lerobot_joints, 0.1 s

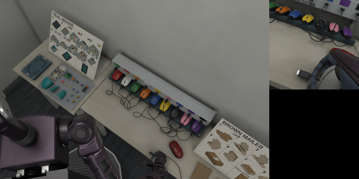R joints -55 12 47 74 117 -35 -55, 8 -466 10, 31 26 -91, 63 -78 -1, 0, tips 15 32 91, 16 43 92, 6 36 57, -8 34 51, -18 34 46. Torso joints 797. Base. Camera -166 -300 1293, 43 -9 -90, -16 -99 2
{"j1.pos": -54.5, "j2.pos": 12.2, "j3.pos": 46.9, "j4.pos": 73.7, "j5.pos": 117.0, "j6.pos": -35.4, "j7.pos": -54.6, "grip.pos": 0, "thumb_x.pos": 15.0, "thumb_y.pos": 31.7, "thumb_z.pos": 90.5, "index_x.pos": 15.9, "index_y.pos": 43.3, "index_z.pos": 91.9, "middle_x.pos": 5.8, "middle_y.pos": 36.4, "middle_z.pos": 56.7, "ring_x.pos": -7.9, "ring_y.pos": 34.4, "ring_z.pos": 50.9, "little_x.pos": -17.6, "little_y.pos": 34.2, "little_z.pos": 45.5, "t1.pos": 797.1, "forward.pos": 0.0, "left.pos": 0.0, "turn_left.pos": 0.0}

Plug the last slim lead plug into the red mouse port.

{"j1.pos": -58.5, "j2.pos": 14.2, "j3.pos": 40.1, "j4.pos": 78.8, "j5.pos": 123.1, "j6.pos": -25.6, "j7.pos": -52.3, "grip.pos": 0, "thumb_x.pos": 15.2, "thumb_y.pos": 34.8, "thumb_z.pos": 89.4, "index_x.pos": 17.1, "index_y.pos": 39.3, "index_z.pos": 89.3, "middle_x.pos": 5.7, "middle_y.pos": 36.9, "middle_z.pos": 56.4, "ring_x.pos": -8.1, "ring_y.pos": 34.3, "ring_z.pos": 51.1, "little_x.pos": -18.2, "little_y.pos": 34.0, "little_z.pos": 44.9, "t1.pos": 798.0, "forward.pos": 0.1, "left.pos": 0.1, "turn_left.pos": 0.0}
